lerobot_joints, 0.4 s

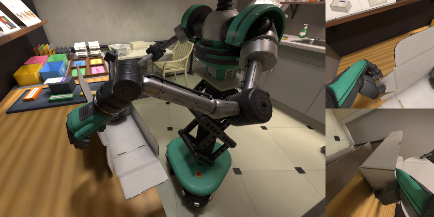R joints 56 25 -68 84 57 -40 -60, 578 23 841, 63 0 -77, -10 99 -8, 7, tips 17 37 123, 21 58 124, 4 59 124, -13 57 122, -28 59 109. L joints 49 41 -18 80 61 -74 18, 623 301 1003, 0 -40 -92, -100 -3 1, 22, tips 15 -28 124, 21 -65 125, 4 -65 125, -13 -65 122, -28 -68 110. Torso joints 278. Base. Camera 543 658 1291, -27 -78 -57, -94 33 0
{"right_j1.pos": 56.3, "right_j2.pos": 25.4, "right_j3.pos": -68.5, "right_j4.pos": 83.6, "right_j5.pos": 57.3, "right_j6.pos": -40.2, "right_j7.pos": -59.7, "right_grip.pos": 7, "right_thumb_x.pos": 16.5, "right_thumb_y.pos": 36.7, "right_thumb_z.pos": 123.1, "right_index_x.pos": 20.7, "right_index_y.pos": 57.6, "right_index_z.pos": 124.1, "right_middle_x.pos": 4.4, "right_middle_y.pos": 59.2, "right_middle_z.pos": 124.0, "right_ring_x.pos": -12.5, "right_ring_y.pos": 57.4, "right_ring_z.pos": 122.2, "right_little_x.pos": -27.7, "right_little_y.pos": 58.8, "right_little_z.pos": 109.1, "left_j1.pos": 49.2, "left_j2.pos": 41.4, "left_j3.pos": -17.9, "left_j4.pos": 80.3, "left_j5.pos": 60.6, "left_j6.pos": -74.4, "left_j7.pos": 18.4, "left_grip.pos": 22, "left_thumb_x.pos": 15.1, "left_thumb_y.pos": -28.3, "left_thumb_z.pos": 123.9, "left_index_x.pos": 20.9, "left_index_y.pos": -64.9, "left_index_z.pos": 125.3, "left_middle_x.pos": 4.0, "left_middle_y.pos": -64.8, "left_middle_z.pos": 125.1, "left_ring_x.pos": -12.7, "left_ring_y.pos": -65.5, "left_ring_z.pos": 121.7, "left_little_x.pos": -28.0, "left_little_y.pos": -67.7, "left_little_z.pos": 109.5, "t1.pos": 278.3, "forward.pos": 0.0, "left.pos": 0.0, "turn_left.pos": 0.0}

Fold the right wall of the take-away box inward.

{"right_j1.pos": 57.5, "right_j2.pos": 23.7, "right_j3.pos": -70.2, "right_j4.pos": 84.0, "right_j5.pos": 47.3, "right_j6.pos": -43.6, "right_j7.pos": -56.0, "right_grip.pos": 0, "right_thumb_x.pos": 19.5, "right_thumb_y.pos": 68.8, "right_thumb_z.pos": 106.8, "right_index_x.pos": 19.9, "right_index_y.pos": 41.2, "right_index_z.pos": 116.2, "right_middle_x.pos": 4.1, "right_middle_y.pos": 50.3, "right_middle_z.pos": 120.6, "right_ring_x.pos": -11.7, "right_ring_y.pos": 50.4, "right_ring_z.pos": 119.1, "right_little_x.pos": -27.7, "right_little_y.pos": 57.6, "right_little_z.pos": 109.1, "left_j1.pos": 49.7, "left_j2.pos": 41.0, "left_j3.pos": -18.1, "left_j4.pos": 79.6, "left_j5.pos": 60.4, "left_j6.pos": -74.3, "left_j7.pos": 18.1, "left_grip.pos": 37, "left_thumb_x.pos": 15.2, "left_thumb_y.pos": -21.6, "left_thumb_z.pos": 124.1, "left_index_x.pos": 20.9, "left_index_y.pos": -71.2, "left_index_z.pos": 125.3, "left_middle_x.pos": 4.0, "left_middle_y.pos": -71.5, "left_middle_z.pos": 125.1, "left_ring_x.pos": -12.7, "left_ring_y.pos": -71.8, "left_ring_z.pos": 121.7, "left_little_x.pos": -28.0, "left_little_y.pos": -74.1, "left_little_z.pos": 109.5, "t1.pos": 278.2, "forward.pos": -0.1, "left.pos": 0.0, "turn_left.pos": 0.0}
